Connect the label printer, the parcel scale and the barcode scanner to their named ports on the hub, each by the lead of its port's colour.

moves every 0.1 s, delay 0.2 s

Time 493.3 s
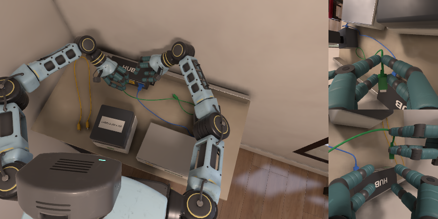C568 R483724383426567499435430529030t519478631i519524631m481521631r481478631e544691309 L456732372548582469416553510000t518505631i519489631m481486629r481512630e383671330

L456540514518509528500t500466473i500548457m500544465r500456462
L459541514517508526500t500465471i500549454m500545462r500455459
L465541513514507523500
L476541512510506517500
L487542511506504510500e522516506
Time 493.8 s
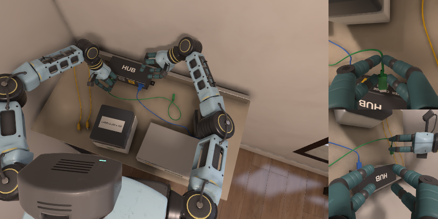C568 R486721384426567499435430529028t519478631i519522631m481521631r481478631e545689309 L438749379510598486405514528000t518505631i519489631m481486629r481512630e386670331

L495536508504502505500e520516505
L499523504e513512503
hold
L500502499t500468476i500545463m500541470r500459467
Lt500473481i500540471m500535477r500464475
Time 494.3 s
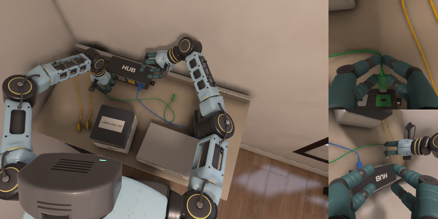C568 R486721384426567499435430529028t519478631i519522631m481521631r481478631e545689309 L433764383497600493406500533000t518505631i519489631m481486629r481512630e391675332

L500499499500500500500t500478486i500533480m500528485r500471483
Lt500481489i500529484m500523489r500476487
hold
L501499500m500524488
L501501505501503499500
